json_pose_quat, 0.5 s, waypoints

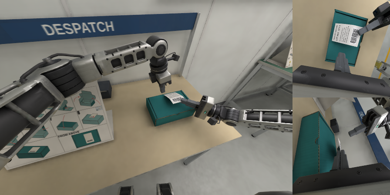R 446 -215 939, 56 83 -6, 7 2 100, 0. L 478 -107 991, 5 -23 -97, -97 -24 1, 0. Base. Head -3 46. Camera 120 -5 1311, 70 -4 -72, -6 -100 0
{"right": {"position": [0.446, -0.215, 0.939], "rotation": [0.187, 0.228, 0.690, 0.661], "gripper": 0.000}, "left": {"position": [0.478, -0.107, 0.991], "rotation": [0.077, 0.784, -0.610, 0.091], "gripper": 0.000}, "base": [0.000, 0.000, 0.000], "head": [-0.059, 0.799]}

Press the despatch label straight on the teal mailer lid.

{"left": {"position": [0.524, -0.147, 0.965], "rotation": [0.076, 0.783, -0.610, 0.095]}, "head": [-0.058, 0.799]}
